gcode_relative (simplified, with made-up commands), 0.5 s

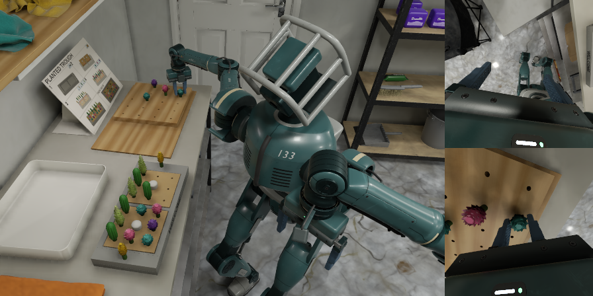R -146 -747 61, 0 0 -100, -92 39 0, 35. L 320 260 352, 0 0 -100, 0 -100 0, 110. Base. Camera 727 416 960, -54 -53 -66, -71 70 2

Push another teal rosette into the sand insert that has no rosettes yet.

T1 G91 G1 X0.8 Y0.0 Z17.8 A0.0 B0.0 C0.0 S0.2
